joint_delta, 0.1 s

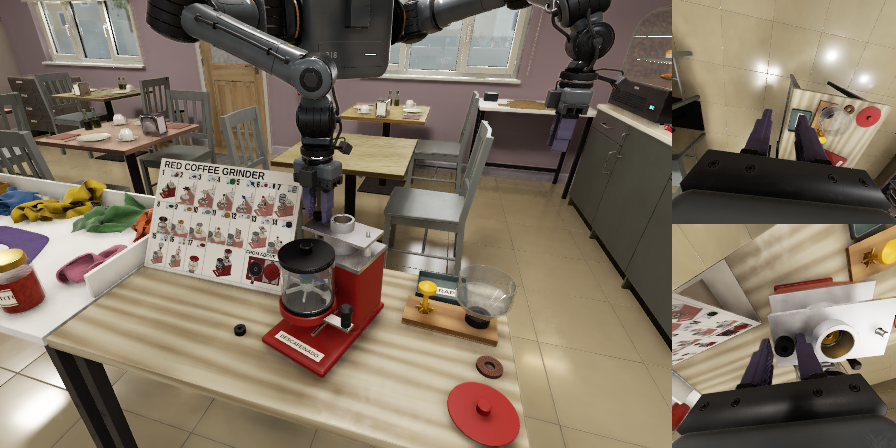R joints 93 51 -114 106 -68 -4 -156, 446 -287 991, 0 0 -100, 86 51 0, 33. L joints 108 22 -122 65 -74 25 -3, 619 241 1129, 0 0 -100, 71 -71 0, 34. Torso joints 540. Base. Camera 1095 -589 1344, -78 42 -47, 47 88 1

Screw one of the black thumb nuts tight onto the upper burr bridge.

R500500500500500500500483 L500500500500500500500500
